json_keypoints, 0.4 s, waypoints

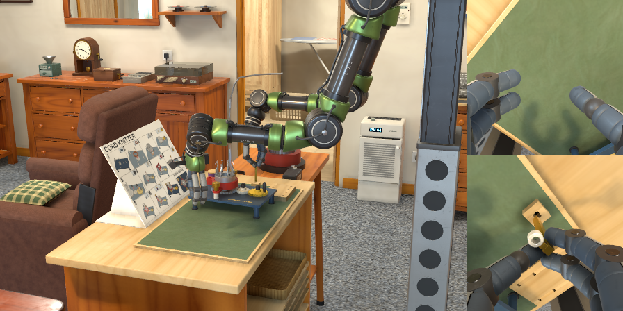R 540 -231 107, -14 -8 -99, -54 -83 15, 0, tips 0 -9 145, 12 8 147, -12 3 144. L 565 289 148, 0 1 -100, 64 -77 -1, 45, tips 0 32 146, 12 -31 147, -12 -30 147. Base. Camera -162 1936 795, 33 -90 -28, -94 -34 -1
{"right": {"points": [556.5, -221.5, 225.5, 545.2, -223.1, 105.6, 534.4, -239.7, 108.5], "thumb": [0.0, -8.7, 144.7], "index": [11.5, 8.2, 146.7], "middle": [-11.5, 2.5, 144.2]}, "left": {"points": [565.0, 288.4, 267.7, 585.6, 264.1, 147.5, 543.8, 313.9, 147.9], "thumb": [0.0, 31.8, 145.5], "index": [11.5, -30.6, 146.7], "middle": [-11.5, -30.2, 146.7]}, "base": [0.0, 0.0, 0.000]}

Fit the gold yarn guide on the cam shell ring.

{"right": {"points": [570.4, -185.7, 285.6, 562.4, -192.3, 165.6, 560.1, -212.5, 168.6], "thumb": [0.0, -3.0, 142.0], "index": [11.5, -0.6, 142.8], "middle": [-11.5, 2.2, 144.3]}, "left": {"points": [564.5, 289.3, 268.1, 585.1, 265.2, 147.9, 543.4, 314.7, 148.2], "index": [11.5, -30.7, 146.7], "middle": [-11.5, -29.5, 146.6]}, "base": [0.1, 0.5, 0.000]}
